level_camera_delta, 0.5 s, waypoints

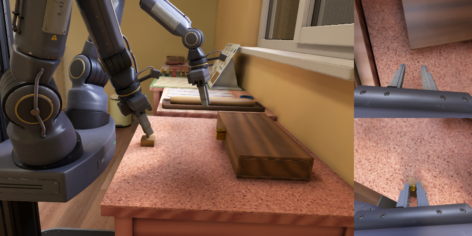R -76 268 768, 37 91 21, 49 0 -87, 13. L 112 221 954, 25 97 -7, -27 0 -96, 33. Base. Camera 314, 1 28 96, 100 -4 0

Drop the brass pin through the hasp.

R511429500500500500495 L500500500 B500500500
